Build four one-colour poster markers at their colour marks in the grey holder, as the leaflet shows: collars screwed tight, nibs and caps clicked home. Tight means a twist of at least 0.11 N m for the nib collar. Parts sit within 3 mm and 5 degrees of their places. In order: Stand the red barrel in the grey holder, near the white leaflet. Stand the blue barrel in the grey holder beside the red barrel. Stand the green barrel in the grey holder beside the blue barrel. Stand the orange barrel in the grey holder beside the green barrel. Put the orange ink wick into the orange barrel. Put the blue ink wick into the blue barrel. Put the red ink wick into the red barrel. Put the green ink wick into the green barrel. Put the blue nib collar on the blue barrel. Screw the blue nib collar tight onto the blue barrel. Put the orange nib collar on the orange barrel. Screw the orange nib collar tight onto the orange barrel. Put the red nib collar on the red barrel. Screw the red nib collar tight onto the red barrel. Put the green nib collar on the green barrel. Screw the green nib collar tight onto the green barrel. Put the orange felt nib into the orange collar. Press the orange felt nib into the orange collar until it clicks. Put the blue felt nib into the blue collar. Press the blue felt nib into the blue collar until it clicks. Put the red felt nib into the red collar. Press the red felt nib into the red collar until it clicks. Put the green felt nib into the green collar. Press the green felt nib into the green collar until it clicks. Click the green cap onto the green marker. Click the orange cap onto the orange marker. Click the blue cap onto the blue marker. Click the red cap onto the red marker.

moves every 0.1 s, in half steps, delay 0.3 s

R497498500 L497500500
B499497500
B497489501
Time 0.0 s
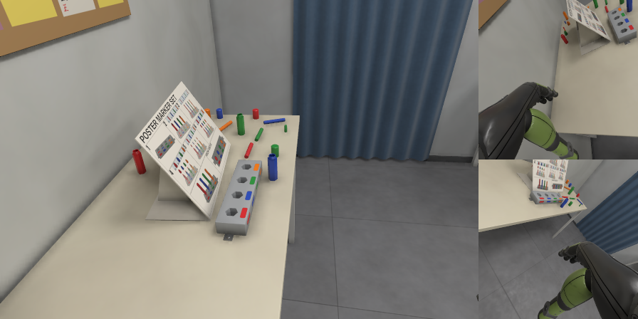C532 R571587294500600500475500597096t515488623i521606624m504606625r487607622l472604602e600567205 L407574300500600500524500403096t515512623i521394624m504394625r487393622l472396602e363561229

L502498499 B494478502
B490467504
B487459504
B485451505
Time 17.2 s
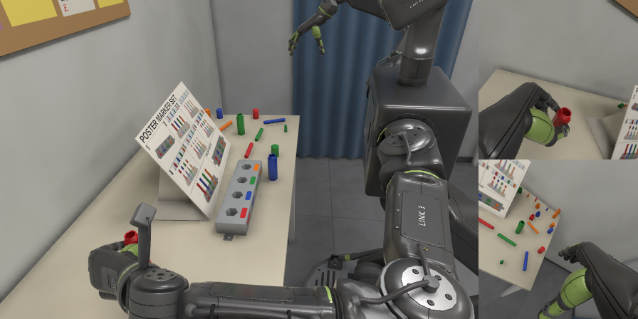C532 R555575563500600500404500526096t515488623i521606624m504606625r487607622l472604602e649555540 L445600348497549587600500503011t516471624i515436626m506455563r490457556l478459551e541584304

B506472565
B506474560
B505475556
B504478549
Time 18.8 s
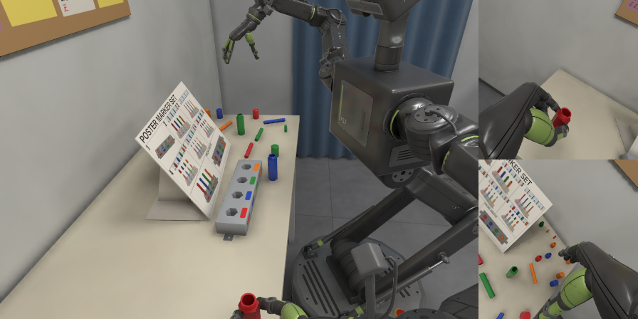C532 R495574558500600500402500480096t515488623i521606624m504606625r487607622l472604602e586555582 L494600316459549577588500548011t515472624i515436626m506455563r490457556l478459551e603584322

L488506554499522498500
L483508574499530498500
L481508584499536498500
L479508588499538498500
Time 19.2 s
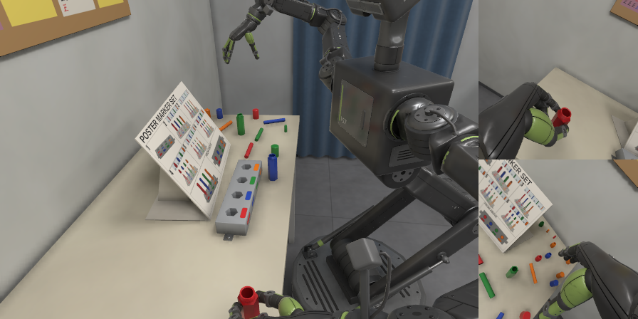C532 R495574558500600500402500480096t515488623i521606624m504606625r487607622l472604602e586555582 L493600321463549579591500542011t515472624i515436626m506455563r490457556l478459551e602585322

L481508589499538498500
L481510589499538498500
L481510589500536500500
L482510591502536499500e440514509
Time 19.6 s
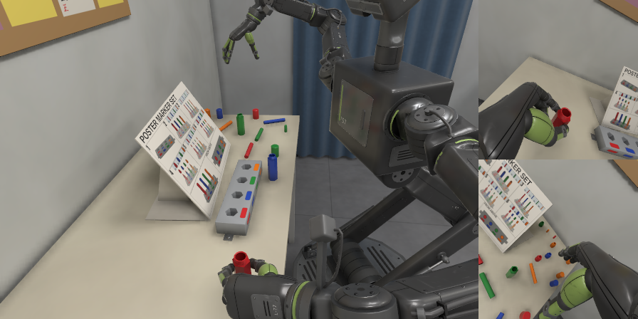C532 R495575558500600500402500480096t515488623i521606624m504606625r487607622l472604602e586555582 L491602340486550585599499516011t515472624i515436626m506455563r490457556l478459551e594588322

L482510591499538498500e438510513
L482512591499538498500e430510516
L482512591499536498500
L481512589500536500500
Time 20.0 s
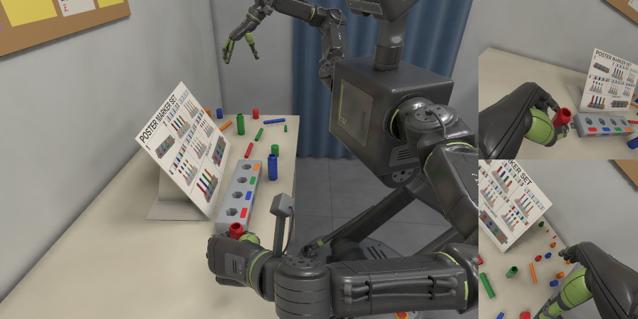C532 R495575558500600500402500480096t515488623i521606624m504606625r487607622l472604602e586554582 L488605360511551586599498488011t515472624i515436626m506455563r490457556l478459551e582591324

L482514591498536501500
L482516591497536500500
L483516592499536498500
L485518591500536500500e419502550
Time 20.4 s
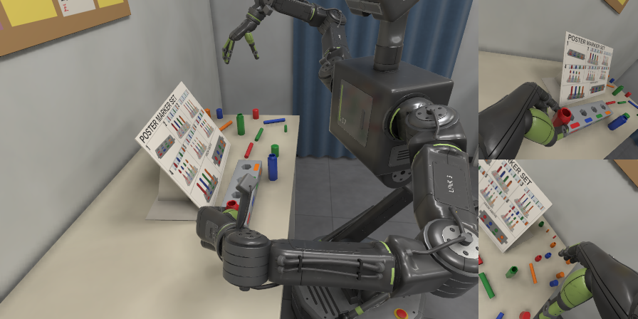C532 R495575558500600500402500480096t515488623i521606624m504606625r487607622l472604602e586555582 L485608382537552577591498458011t515472624i515436626m506455563r490457556l478459551e563595331

L485520588498536501500
L488520573498530501500
L492518553500522500500
L497512528500512500500
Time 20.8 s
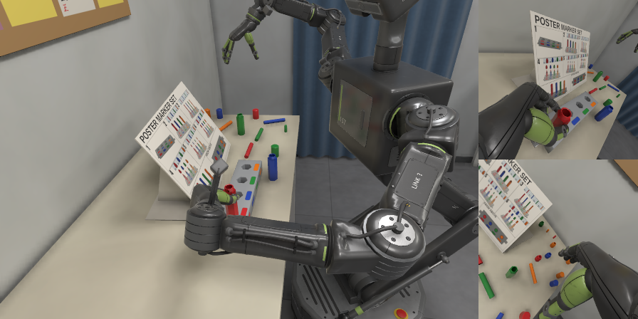C532 R495575558500600500402500480096t515488623i521606624m504606625r487607622l472604602e586555582 L483612399555552565577497437011t515472624i515436626m506455563r490457556l478459551e550597339

hold
L502498499
L500498497500500500500
hold
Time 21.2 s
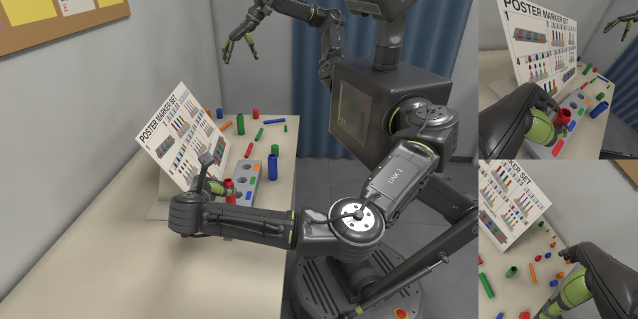C532 R495575558500600500402500480096t515488623i521606624m504606625r487607622l472604602e586555582 L482616409564552556567497426011t515472624i515436626m506455563r490457556l478459551e539598348

L502498499
hold
L502506496
L501516494
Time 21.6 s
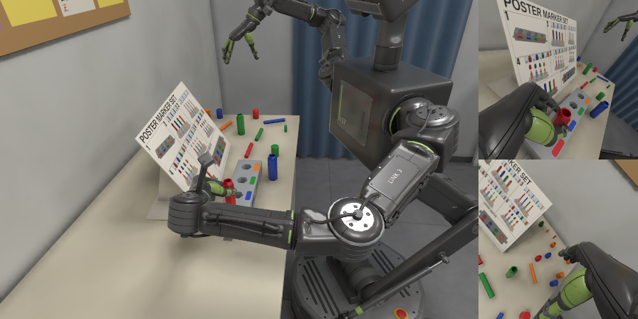C532 R495575558500600500402500480096t515488623i521606624m504606625r487607622l472604602e586555582 L482616409564552556567497426011t515472624i515436626m506455563r490457556l478459551e539598349

L499518496498500501500
L500516497
L502526499
L502540499
L501546494
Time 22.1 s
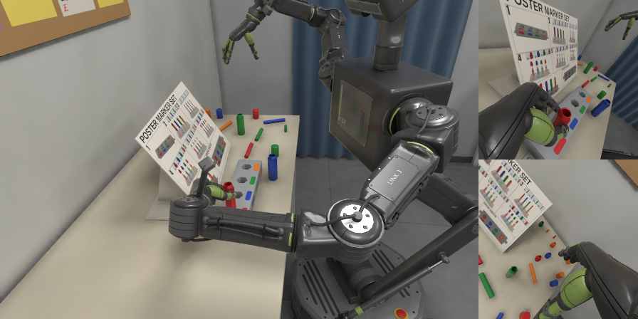C532 R495575558500600500402500480096t515488623i521606624m504606625r487607622l472604602e586555582 L481618408564553556567497426011t515472624i515436626m506455563r490457556l478459551e539599349

L501536494
L502524496t496482495
hold
hold
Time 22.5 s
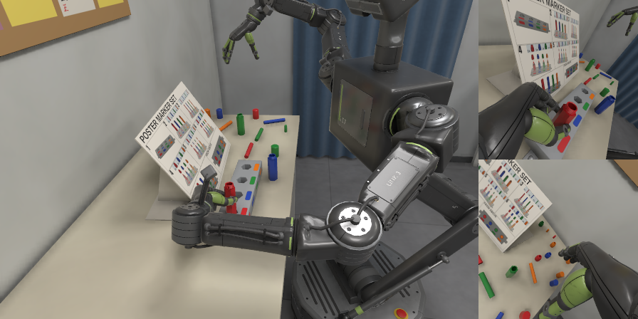C532 R495575558500600500402500480096t515488623i521606624m504606625r487607622l472604602e586555582 L481625409564553556567497426011t518472624i515437625m506455563r490457556l478459551e539603350

hold
L502496496
L502486496
L502488496
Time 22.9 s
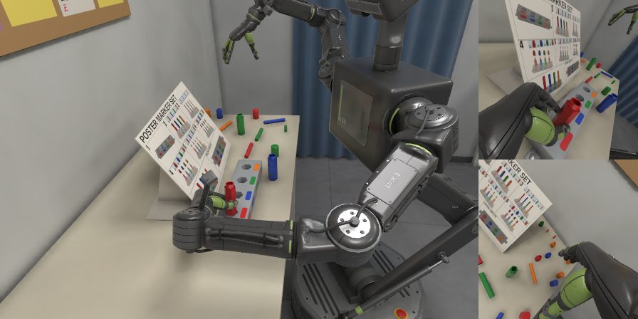C532 R495575558500600500402500480096t515488623i521606624m504606625r487607622l472604602e586555582 L481626409564553556567497426011t517472624i515437625m506455563r490457556l478459551e539603350

L502492499
hold
Lt503482495
hold
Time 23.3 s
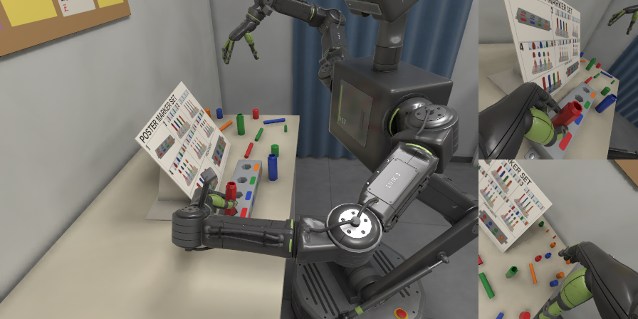C532 R495575558500600500402500480096t515488623i521606624m504606625r487607622l472604602e585555582 L481624408564553556567497426011t513472624i515437625m506455563r490457556l478459551e539602350

hold
hold
L502498496
hold
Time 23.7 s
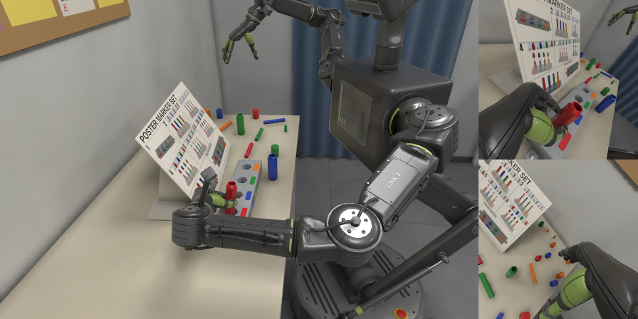C532 R495575558500600500402500480096t515488623i521606624m504606625r487607622l472604602e586555582 L481624408564553556567497426011t513472624i515437625m506455563r490457556l478459551e539602350

hold
L502498499
hold
L502500499502498496500t504482495
L499502498505492488500
L497504497506488482500e503502497
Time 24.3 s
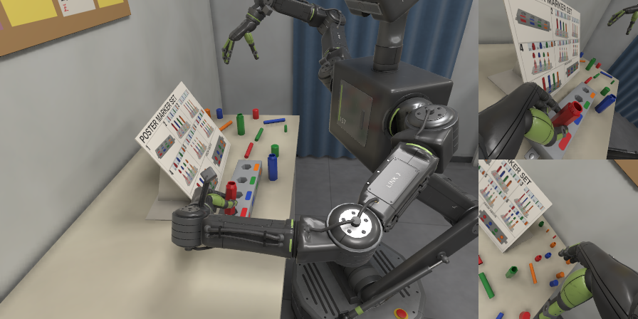C532 R495575558500600500402500480096t515488623i521606624m504606625r487607622l472604602e586555582 L481624408564553556567497426011t513472624i515437625m506455563r490457556l478459551e539602350

L499506496506488482500
L502506496504492486500
L503508497504496492500
L502518499
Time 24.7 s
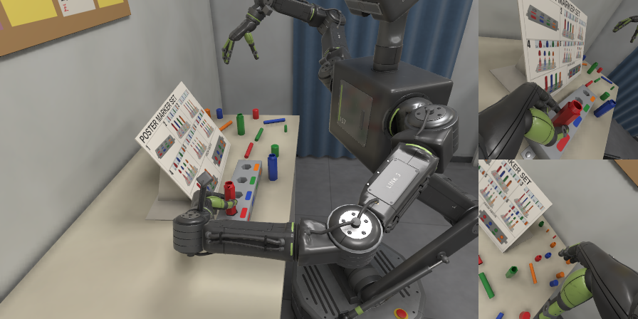C532 R495575558500600500402500480096t515488623i521606624m504606625r487607622l472604602e586555582 L481625408565545561571492430011t515472625i515437625m506455563r490457556l478459551e540603349

L502534499
L503542497
L503530497
L503520497
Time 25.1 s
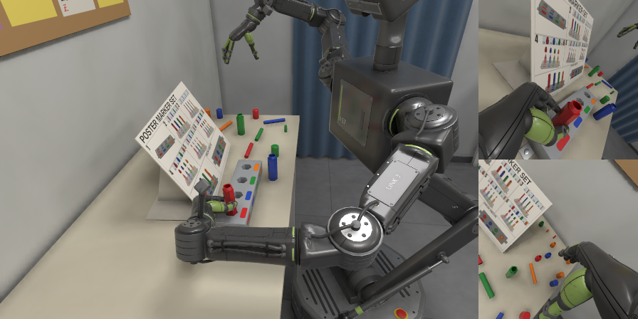C532 R495575558500600500402500480096t515488623i521606624m504606625r487607622l472604602e586555582 L481628408565540564573490432011t515472625i515437625m506455563r490457556l478459551e540604350

hold
hold
hold
L503500497
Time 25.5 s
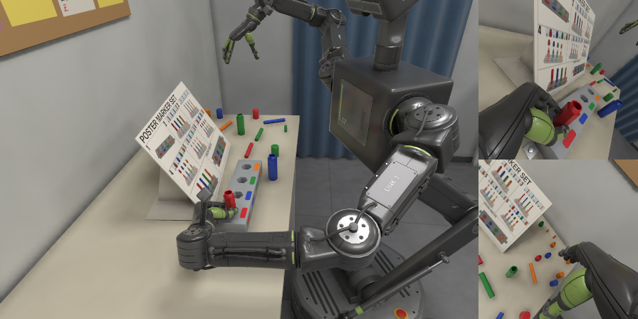C532 R495575558500600500402500480096t515488623i521606624m504606625r487607622l472604602e586555582 L481632408565541564573491432011t515472625i515437625m506455563r490457556l478459551e540607351

L503484497
L503470497
L503460497
L503460500
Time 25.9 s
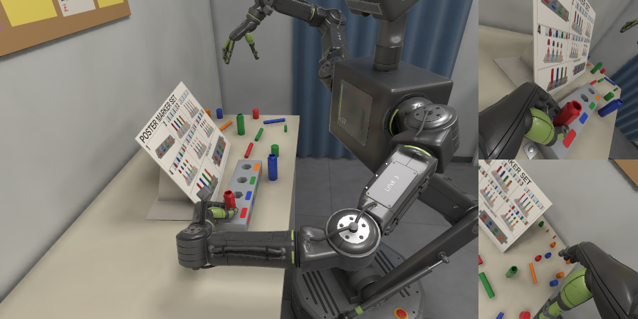C532 R495575558500600500402500480096t515488623i521606624m504606625r487607622l472604602e586555582 L481631408565542563573490432011t515472625i515437625m506455563r490457556l478458551e540607351

L502462499e501476492
L502476499e501484494
hold
hold
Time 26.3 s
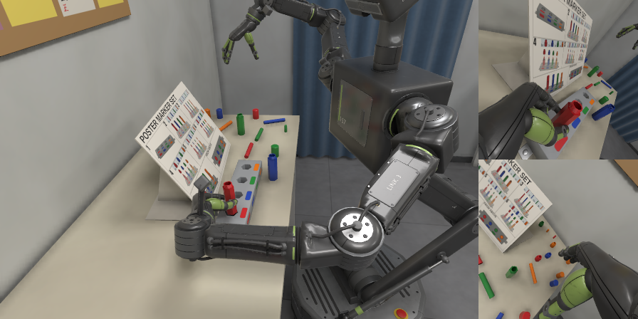C532 R495575558500600500402500480096t515488623i521606624m504606625r487607622l472604602e586555582 L481623408565541564573490432011t515472625i515437625m506455563r490457556l478458551e540603349

hold
L502506496504498505500
L502514493506498508500
L501518494
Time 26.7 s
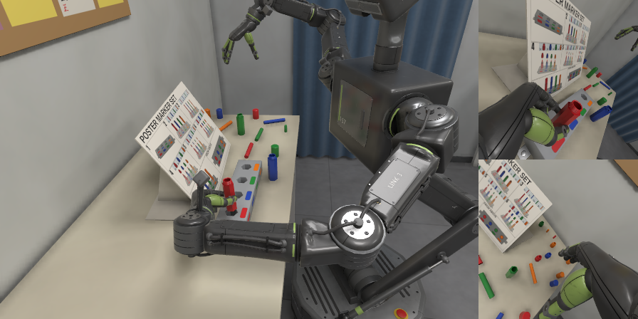C532 R495575558500600500402500480096t515488623i521606624m504606625r487607622l472604602e586555582 L481622408565541564573489432011t515472625i515437625m506455563r490457556l478458551e540602349

L500518497501500502500
L502528499
L502538499
L502546496
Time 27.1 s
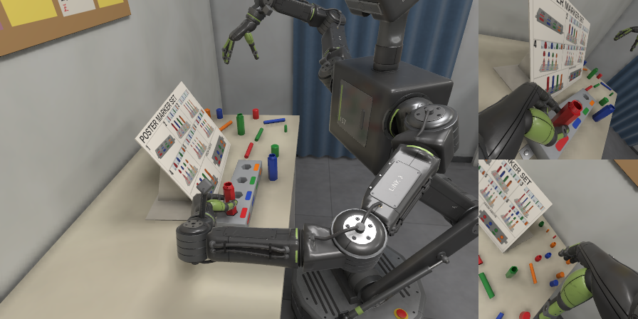C532 R495575558500600500402500480096t515488623i521606624m504606625r487607622l472604602e586555582 L481625408564541566574494433011t515472625i515437625m506455563r490457556l478458551e541604348

L502540493t497482494i503517494
L502516496
hold
hold
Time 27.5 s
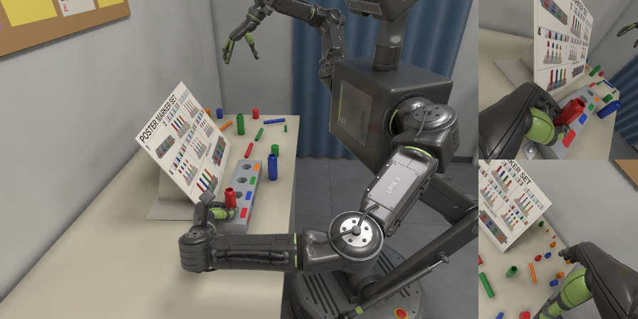C532 R495575558500600500402500480096t515488623i521606624m504606625r487607622l472604602e586555582 L481631408563541566574495432011t517472625i515437625m506455563r490457556l478458551e541608350

hold
L502498496
L502482496
L502466496
L500458497t500483495i502516495r500500499e502478490
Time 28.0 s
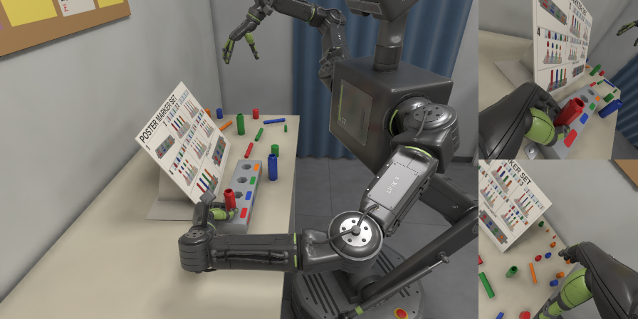C532 R495575558500600500402500480096t515488623i521606624m504606625r487607622l472604602e586555582 L481632408563542565573495432011t516472625i515437625m506455563r490457556l478458551e541608350

L502460499t501482495i502517495
L502464499
L502478499t502482495i503518494
L502492499
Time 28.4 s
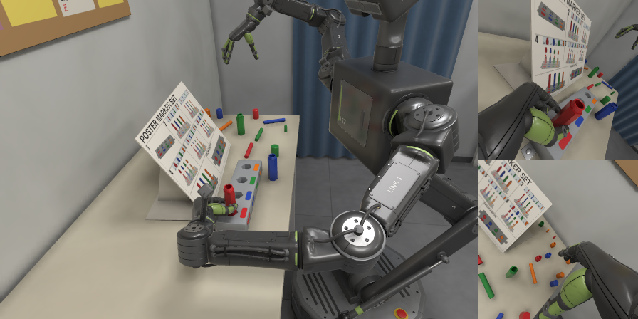C532 R495575558500600500402500480096t515488623i521606624m504606625r487607622l472604602e586555582 L481625407563541566574494433011t515472624i515437625m506455563r490457556l478458551e541604348

hold
hold
L499508496505498493500
L499518493511496485500
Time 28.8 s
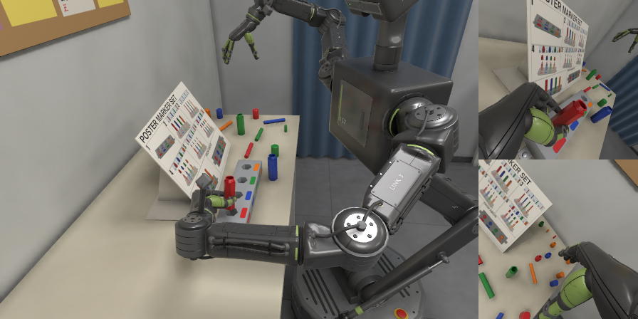C532 R495575558500600500402500480096t515488623i521606624m504606625r487607622l472604602e586555582 L481622408564541566574494433011t515472624i515437625m506455563r490457556l478459551e541603348

L501520494513496487500
L502516496509496489500
L500516497
L500516497502500499500
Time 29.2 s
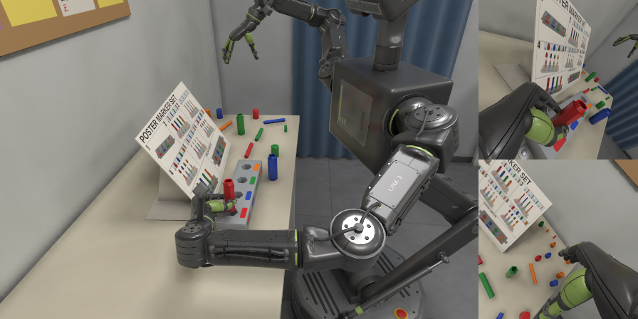C532 R495575558500600500402500480096t515488623i521606624m504606625r487607622l472604602e586555582 L481624407565533569574492434011t515472624i515437625m506455563r490457556l478459551e541605349

L502526499
L502538499
L503546497
L502540496
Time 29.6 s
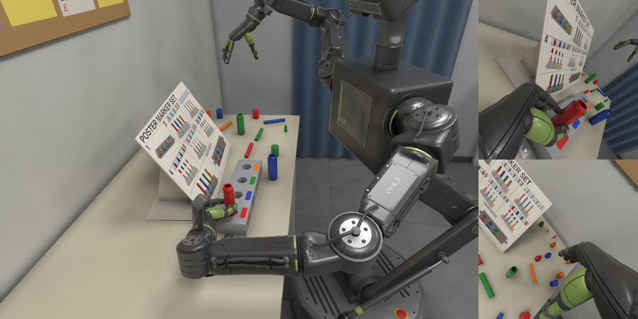C532 R495575558500600500402500480096t515488623i521606624m504606625r487607622l472604602e586555582 L480627407565529570575492434011t516472624i515437625m506455563r490457556l478459551e541608350

L503540495
hold
hold
hold
